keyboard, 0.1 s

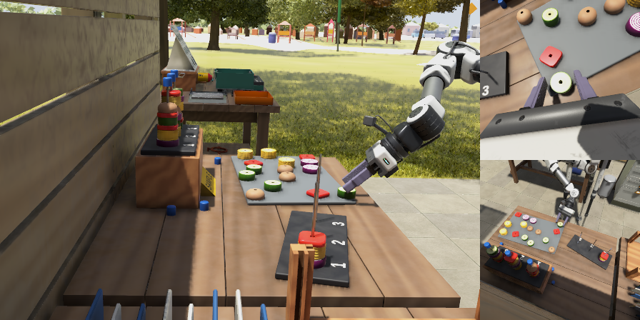R 274 359 1152, -69 71 13, 18 0 98, 53. Base. Camera 403, 1 26 97, 100 -3 0

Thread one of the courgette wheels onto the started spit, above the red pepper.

> f3
